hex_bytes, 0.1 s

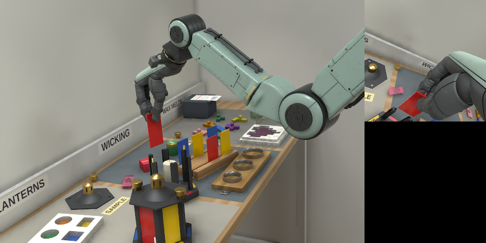R -104 342 1186, -4 100 4, -68 -6 73, 0, tips 20 47 148, 30 64 150, 7 65 149, -14 51 68. Base. Camera 562, -2 29 96, 100 8 0

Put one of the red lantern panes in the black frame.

7F980481D7E580481DFFF800800800800800800800800800800800800800800800
